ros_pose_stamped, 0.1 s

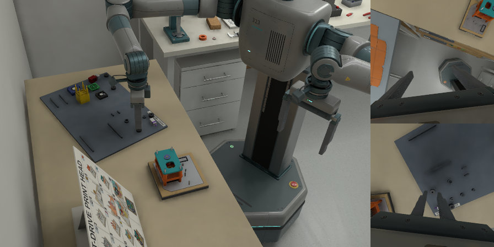R 595 -212 57, 0 -1 -100, -68 -73 0, 32. L 454 347 251, 0 0 -100, 0 -100 0, 128. Base. Camera 1342 647 1043, -58 -49 -66, -67 74 4
right_pose: {position: {x: 0.5947, y: -0.2116, z: 0.0570}, orientation: {x: 0.931, y: -0.366, z: 0.003, w: 0.002}}
right_gripper: {position: 0.0325}
left_pose: {position: {x: 0.4535, y: 0.3468, z: 0.2509}, orientation: {x: -1.000, y: -0.001, z: 0.001, w: 0.000}}
left_gripper: {position: 0.1280}
base: {forward: 0.0000, left: 0.0000, turn_left: 0.000}

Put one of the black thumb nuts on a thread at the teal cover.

right_pose: {position: {x: 0.5944, y: -0.2119, z: 0.0400}, orientation: {x: 0.931, y: -0.366, z: 0.003, w: 0.002}}
left_pose: {position: {x: 0.4536, y: 0.3469, z: 0.2508}, orientation: {x: -1.000, y: -0.001, z: 0.001, w: 0.000}}
